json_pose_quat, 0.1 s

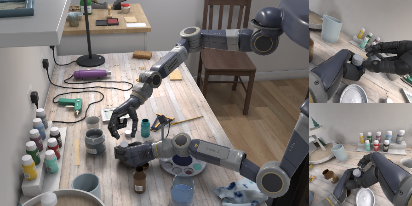R 646 -15 106, 0 74 -67, 100 3 4, 38, tips 15 21 124, 24 73 126, 7 73 125, -9 40 65, -22 39 58. L 670 -21 36, 60 -69 -41, -78 -62 -9, 0, tips 20 -42 121, 22 -52 122, 7 -49 123, -11 -44 55, -22 -42 50. Camera 693 847 768, -14 -84 -53, -99 16 2
{"right": {"position": [0.646, -0.015, 0.106], "rotation": [0.279, -0.630, -0.663, -0.293], "gripper": 0.038, "thumb": [0.015, 0.021, 0.124], "index": [0.024, 0.073, 0.126], "middle": [0.007, 0.073, 0.125], "ring": [-0.009, 0.040, 0.065], "little": [-0.022, 0.039, 0.058]}, "left": {"position": [0.670, -0.021, 0.036], "rotation": [0.203, 0.745, -0.386, 0.505], "gripper": 0.000, "thumb": [0.020, -0.042, 0.121], "index": [0.022, -0.052, 0.122], "middle": [0.007, -0.049, 0.123], "ring": [-0.011, -0.044, 0.055], "little": [-0.022, -0.042, 0.050]}}

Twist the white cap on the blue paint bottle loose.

{"right": {"position": [0.649, -0.022, 0.105], "rotation": [0.237, -0.666, -0.664, -0.244], "thumb": [0.015, 0.020, 0.124], "index": [0.023, 0.073, 0.126], "ring": [-0.009, 0.041, 0.067], "little": [-0.022, 0.039, 0.060]}, "left": {"position": [0.674, -0.022, 0.034], "rotation": [0.217, 0.735, -0.405, 0.499], "thumb": [0.016, -0.061, 0.112], "index": [0.021, -0.044, 0.119], "middle": [0.006, -0.042, 0.119], "ring": [-0.011, -0.043, 0.055], "little": [-0.022, -0.042, 0.051]}}
